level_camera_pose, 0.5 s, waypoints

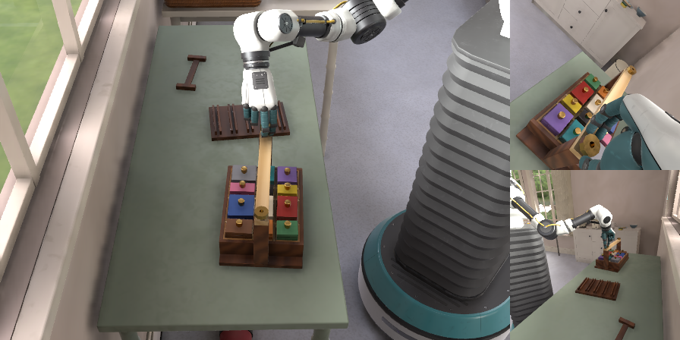R 26 848 1017, -1 100 1, 14 1 -99, 29, tips 15 25 124, 24 68 126, 6 69 126, -10 40 66, -22 40 59. Base. Camera 1030, 0 70 71, 100 0 0
R506712504499600501514501401029t500500500i500500500m500500500r500500500l500500500 B500500500

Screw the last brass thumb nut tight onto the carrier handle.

R506712504500600500521500402008t500509499i500491499m500492500r500500499l501499500
